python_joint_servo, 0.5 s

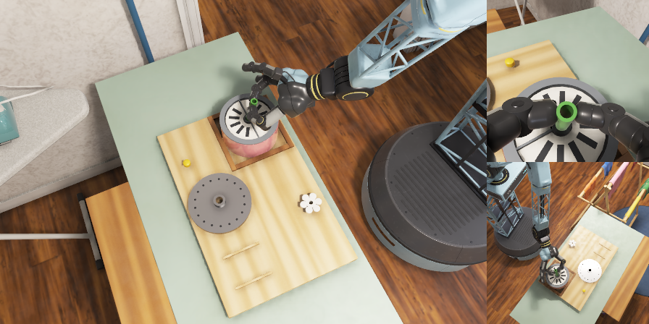R joints 5 48 -25 125 8 -42 107, 691 -376 168, 62 -55 -56, -64 -77 5, 11, tips 0 -20 157, 30 95 177, 0 14 160, -30 95 176. Torso joints 560. Camera 990 136 1076, -20 -38 -90, -85 52 -3
arm.servo_j([0.081, 0.834, -0.430, 2.176, 0.141, -0.732, 1.862])
arm.gripper.move(0.011)
arm.move_thumb(0.000, -0.020, 0.157)
arm.move_index(0.030, 0.095, 0.177)
arm.move_middle(0.000, 0.014, 0.160)
arm.move_ring(-0.030, 0.095, 0.176)
torso.move(0.560)

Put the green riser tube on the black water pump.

arm.servo_j([0.132, 0.789, -0.401, 2.109, 0.063, -0.505, 1.863])
arm.gripper.move(0.000)
arm.move_thumb(0.000, -0.015, 0.154)
arm.move_index(0.030, 0.094, 0.177)
arm.move_middle(0.000, 0.003, 0.154)
